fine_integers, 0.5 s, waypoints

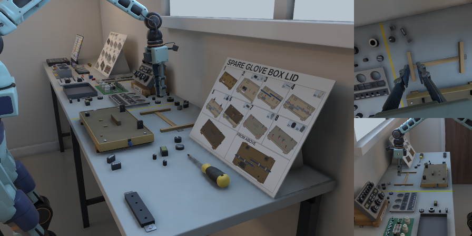R 640 6 99, 8 -1 -100, 7 -100 2, 25. Base. Camera 143 -1172 422, 41 85 -33, 90 -44 -1
64009,634,9934,31206,1130,1241,2463,0,0,0

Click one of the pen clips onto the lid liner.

72147,869,6334,30676,6625,1823,2464,18,-21,-1
